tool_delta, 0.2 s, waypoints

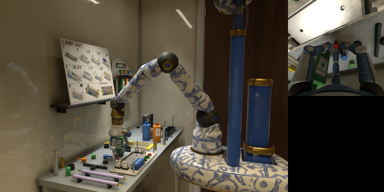R -136 385 1137, -2 100 5, -96 -1 -26, 25, tips 0 -21 147, 18 10 146, -18 10 146. Base. Camera 430, 0 8 100, 100 0 0

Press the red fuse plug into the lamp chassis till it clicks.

R501500513499501500503t500499500i501501500m498501501
